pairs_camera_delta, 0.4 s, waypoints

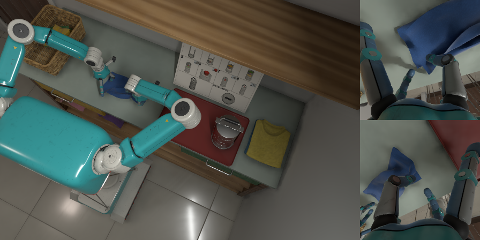R -178 -113 1353, 7 17 98, -33 93 -14, 29, tips 0 -21 123, 95 0 109, 0 21 123, -95 0 109. L -394 -213 1434, 2 36 93, 100 4 -4, 36, tips 0 25 123, 96 0 108, 0 -25 123, -96 0 109. Base. Camera 1330, 0 -34 -94

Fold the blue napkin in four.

R: position x=+0 y=+0 z=+0 rotation rx=+0.1 ry=+0.0 rz=-0.1 grip=+1 index index_x=+1 index_y=+0 index_z=-2 middle middle_x=+0 middle_y=+1 middle_z=+0 ring ring_x=-1 ring_y=+0 ring_z=-2 | L: position x=+11 y=-1 z=+20 rotation rx=+0.2 ry=+8.1 rz=+18.4 grip=+1 thumb thumb_x=+0 thumb_y=+0 thumb_z=+0 index index_x=+0 index_y=+0 index_z=+0 middle middle_x=+0 middle_y=+0 middle_z=+0 ring ring_x=+0 ring_y=+0 ring_z=+0
